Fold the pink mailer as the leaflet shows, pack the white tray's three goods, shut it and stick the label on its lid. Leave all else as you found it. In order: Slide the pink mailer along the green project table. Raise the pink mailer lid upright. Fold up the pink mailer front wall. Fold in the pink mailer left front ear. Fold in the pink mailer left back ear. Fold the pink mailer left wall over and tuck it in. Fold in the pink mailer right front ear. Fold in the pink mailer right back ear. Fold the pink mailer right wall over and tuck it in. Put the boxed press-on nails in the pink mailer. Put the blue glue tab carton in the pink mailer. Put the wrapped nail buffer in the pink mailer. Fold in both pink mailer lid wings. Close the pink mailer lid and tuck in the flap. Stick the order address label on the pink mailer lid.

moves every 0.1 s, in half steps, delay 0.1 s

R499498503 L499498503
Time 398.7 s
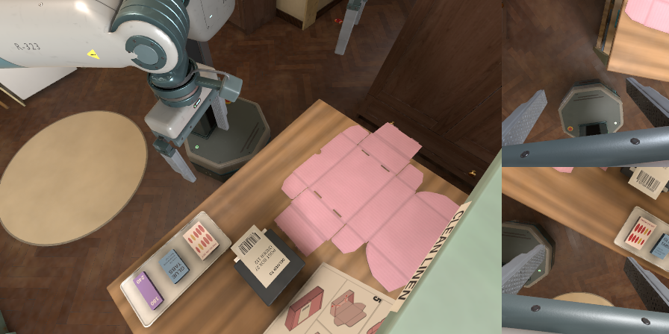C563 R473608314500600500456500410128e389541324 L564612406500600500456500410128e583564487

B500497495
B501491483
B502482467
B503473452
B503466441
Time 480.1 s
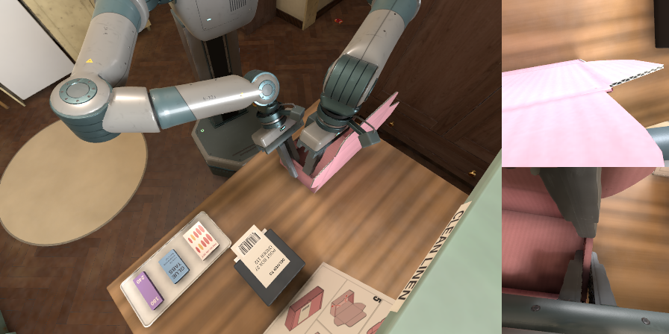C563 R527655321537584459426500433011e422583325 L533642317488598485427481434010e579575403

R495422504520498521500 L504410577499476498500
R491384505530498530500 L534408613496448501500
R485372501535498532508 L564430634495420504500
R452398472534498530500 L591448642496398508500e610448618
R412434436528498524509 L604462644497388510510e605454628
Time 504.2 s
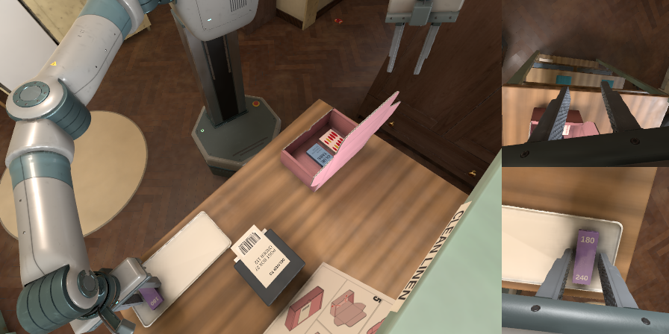C563 R432657246500600500429500430042e401584326 L596616376517597483587477456050e620555466

hold
R499498504500500500497
hold
R501496502499500498497
hold
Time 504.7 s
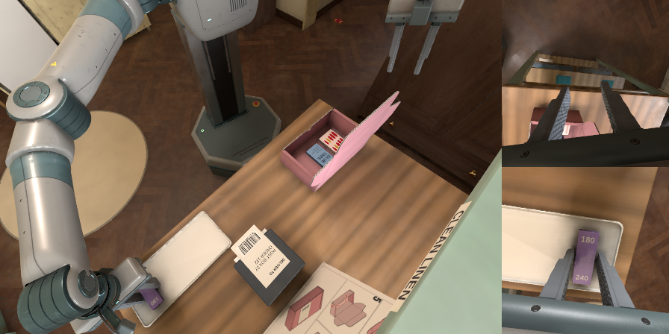C563 R432657246500600500429500430037e401584326 L596616376517597483587477456050e620555466

R499496503500500500497
R499498504
R499498504500500500497
hold
R499496504500500500497
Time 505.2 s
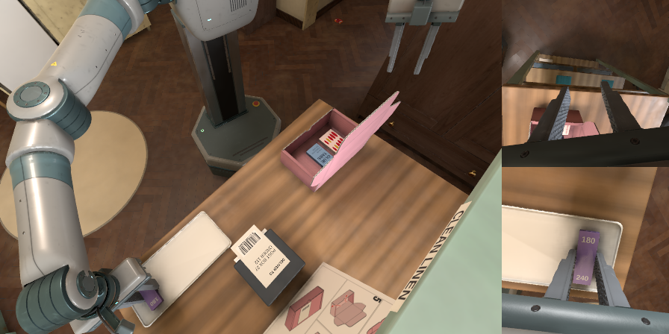C563 R432657246500600500429500430029e401584326 L596616376517597483587477456050e620555466

R501482504
R501464504
R501446504e511472500
R499438504e511466500
R499450504
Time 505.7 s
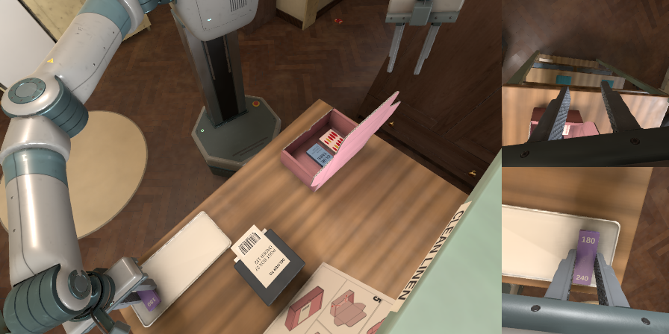C563 R432652246500600500429500430029e401582326 L596616376517597483587477456050e620555466

hold
hold
hold
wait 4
R502496506
hold
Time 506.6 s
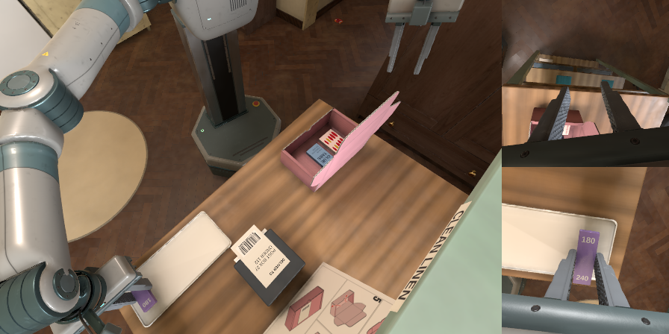C563 R432647246500600500429500430029e401578326 L596616376517597483587477456050e620555466

hold
hold
R502456506
R511420513
R546408541
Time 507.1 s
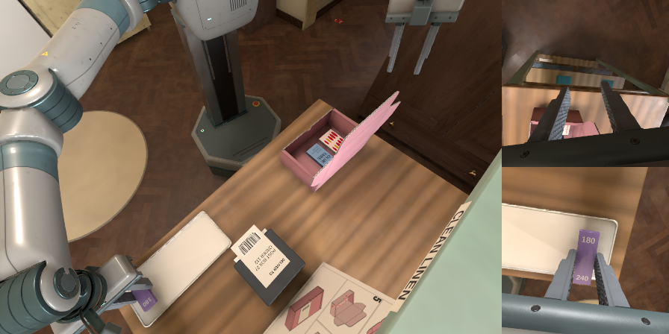C563 R432646246500600501429500430029e401578326 L596616376517597483587477456050e620555466

R585426572498502501500e483464506
R618456598e485474505
R633480612500502500500e499484503
R641492618502502499500e518492498
R644498619e533494497
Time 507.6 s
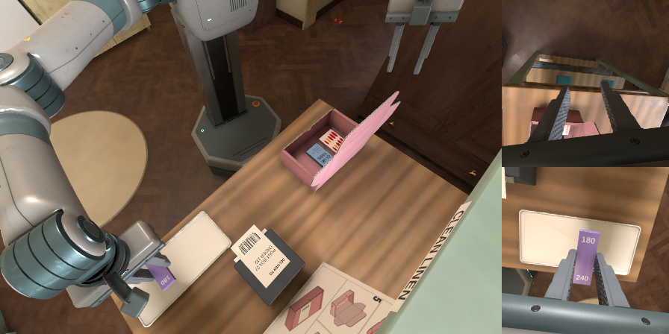C563 R449633259499600499428499431029e397570327 L596616376517597483587477456050e620555466

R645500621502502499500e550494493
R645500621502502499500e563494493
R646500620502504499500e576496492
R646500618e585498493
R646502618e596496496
